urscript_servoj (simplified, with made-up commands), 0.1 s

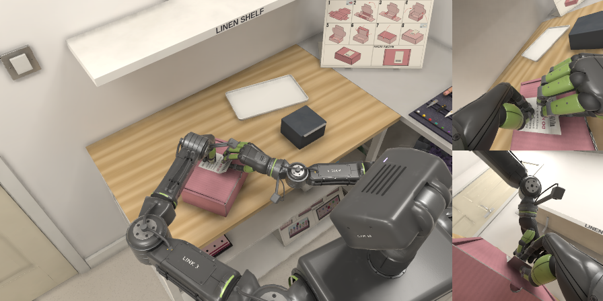R joints 51 26 -75 94 -46 -23 100, 570 73 880, 63 54 -55, 41 37 83, 13, tips 15 33 124, 21 61 126, 4 61 125, -13 62 122, -27 64 109. L joints 84 33 -88 79 73 -53 28, 616 110 867, -3 -7 -100, -91 41 0, 0, tips 14 -43 123, 20 -50 125, 5 -48 124, -12 -50 122, -28 -53 109. Torso joints 342. Base. Camera -135 352 1846, 60 -23 -77, -42 -90 -6
right: servoj([0.8916, 0.4492, -1.3079, 1.6455, -0.8016, -0.4047, 1.7447])
right: rq_move(221)
right: set_thumb([0.015, 0.033, 0.124])
right: set_index([0.021, 0.061, 0.126])
right: set_middle([0.004, 0.061, 0.125])
right: set_ring([-0.013, 0.062, 0.122])
right: set_little([-0.027, 0.064, 0.109])
left: servoj([1.4649, 0.5817, -1.5274, 1.3850, 1.2754, -0.9184, 0.4830])
left: rq_move(255)
left: set_thumb([0.014, -0.043, 0.123])
left: set_index([0.020, -0.050, 0.125])
left: set_middle([0.005, -0.048, 0.124])
left: set_ring([-0.012, -0.050, 0.122])
left: set_little([-0.028, -0.053, 0.109])
set_torso([0.342])
set_base([0.000, 0.000, 0.0000])

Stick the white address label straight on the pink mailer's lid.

right: servoj([0.8927, 0.4521, -1.3090, 1.6484, -0.7980, -0.4060, 1.7433])
right: rq_move(218)
right: set_thumb([0.015, 0.032, 0.125])
right: set_index([0.021, 0.061, 0.125])
left: servoj([1.4533, 0.5792, -1.5340, 1.3764, 1.2729, -0.9126, 0.4782])
left: set_thumb([0.017, -0.062, 0.116])
left: set_index([0.019, -0.039, 0.121])
left: set_middle([0.005, -0.044, 0.122])
left: set_ring([-0.012, -0.051, 0.121])
left: set_little([-0.028, -0.054, 0.109])
